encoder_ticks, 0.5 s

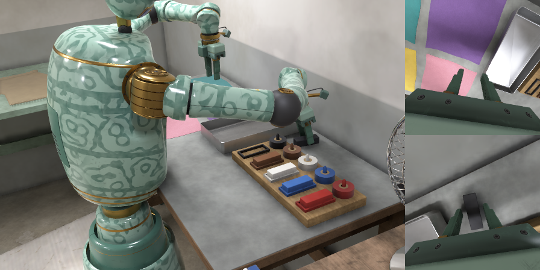R joints 88 25 -88 80 93 -94 97, 614 -135 26, 25 -6 -97, -19 -98 1, 47. L joints 117 48 -97 119 -114 108 -137, 440 196 183, 0 0 -100, 13 -99 0, 41. Torso joints 254. Base. Camera -157 -1151 689, 33 83 -45, 91 -40 -8
3047,2328,1043,2960,3107,974,3154,47,3377,2599,944,3399,756,3277,484,41,254,0,0,2048

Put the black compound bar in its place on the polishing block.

3040,2327,1042,2955,3096,983,3148,47,3377,2599,944,3399,756,3277,484,41,254,0,0,2048
